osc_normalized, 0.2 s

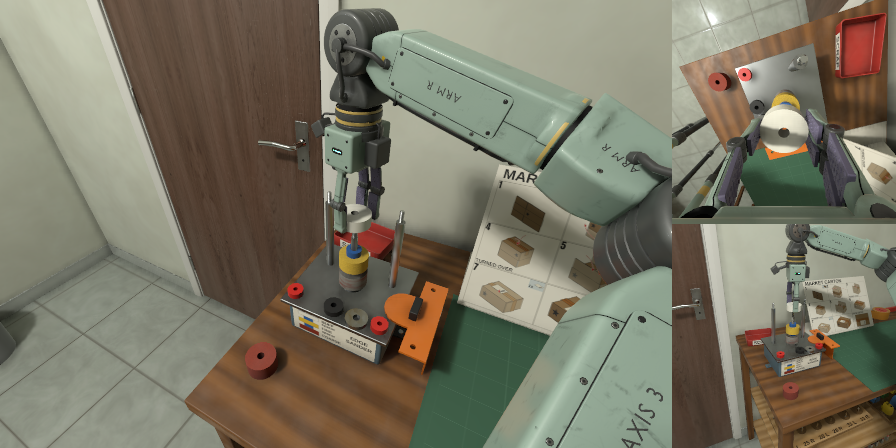R 657 167 254, 0 0 -100, 93 -38 0, 53. Base. Head 22 35. Camera 238 33 544, 76 30 -58, 37 -93 0

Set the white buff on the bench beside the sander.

[-0.081, 0.004, 0.084, 0.003, 0.000, -0.146, 0.19, 0.000, 0.000, 0.000, 0.000, 0.000]
